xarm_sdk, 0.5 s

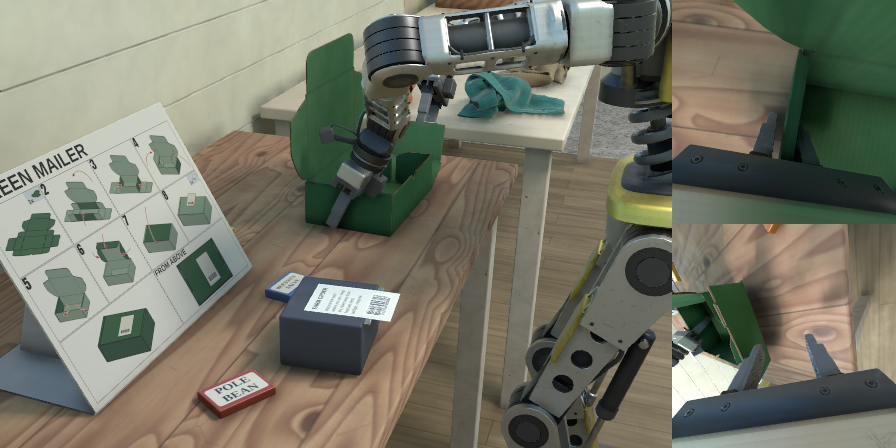R 454 -287 79, 3 60 -80, -3 -80 -60, 55. L 490 131 21, 41 8 -91, -4 -99 -10, 21. Base. Camera -26 1405 612, 35 -85 -40, -93 -38 0
right.set_servo_cartesian([454.5, -287.3, 78.6, -142.9, -0.3, -2.2])
right.set_gripper_position(426)
left.set_servo_cartesian([489.7, 130.8, 20.8, -173.5, -24.1, -5.1])
left.set_gripper_position(161)
base.move(0.0, 0.0, 0.0)

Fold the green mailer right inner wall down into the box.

right.set_servo_cartesian([458.7, -197.5, 61.6, -132.6, -0.1, -2.3])
left.set_servo_cartesian([489.2, 139.7, 2.8, -171.7, -24.6, -5.2])
left.set_gripper_position(152)
